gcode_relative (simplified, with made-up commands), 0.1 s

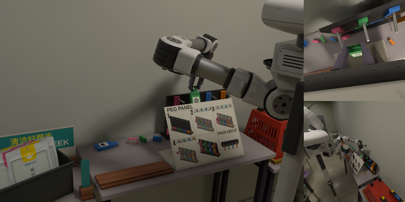R 728 -203 277, 32 -12 -94, -38 -93 -1, 31. Base. Camera -145 892 702, 68 -65 -34, -68 -73 4

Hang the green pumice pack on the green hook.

G91 G1 X-3.1 Y-3.9 Z-22.1 A-0.5 B-0.9 C1.3 S26.9
